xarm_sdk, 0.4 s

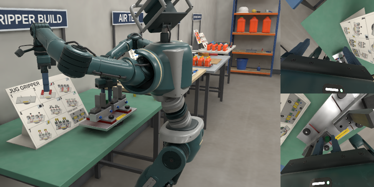R 365 -34 143, 0 0 -100, -50 -87 0, 26. L 381 383 316, 0 0 -100, 71 -71 0, 110. Base. Camera -408 1186 578, 41 -87 -27, -91 -43 0
right.set_servo_cartesian([364.9, -33.7, 143.3, -180.0, 0.2, -29.7])
right.set_gripper_position(202)
left.set_servo_cartesian([381.3, 382.8, 315.9, 179.8, 0.1, 45.0])
left.set_gripper_position(850)
base.move(0.0, 0.0, 0.0)

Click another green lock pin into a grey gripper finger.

right.set_servo_cartesian([371.2, -45.7, 206.0, -179.9, 0.1, -31.6])
right.set_gripper_position(233)
left.set_servo_cartesian([381.2, 382.8, 315.8, 179.8, 0.1, 45.0])
